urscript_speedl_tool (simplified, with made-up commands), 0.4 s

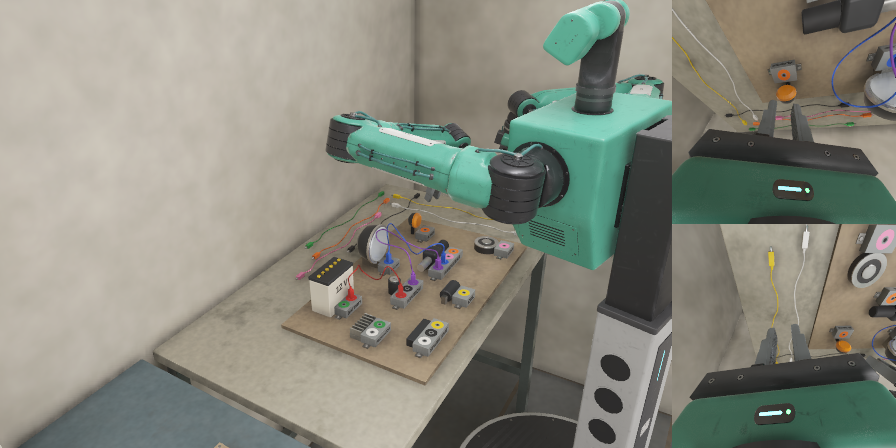R 476 697 1673, -21 97 10, -40 0 -92, 22. L 246 724 1556, -21 93 31, -83 -1 -55, 22. Base. Camera 1740, -3 46 89, 100 6 0

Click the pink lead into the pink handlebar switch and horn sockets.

right: speedl(in_tool([-0.049, 0.126, -0.029, 0.01, 0.54, 0.32]), a=5)
right: rq_move(203)
left: speedl(in_tool([-0.065, 0.171, 0.018, 0.08, 0.62, 0.33]), a=5)
left: rq_move(204)
set_base([0.000, 0.000, 0.000])
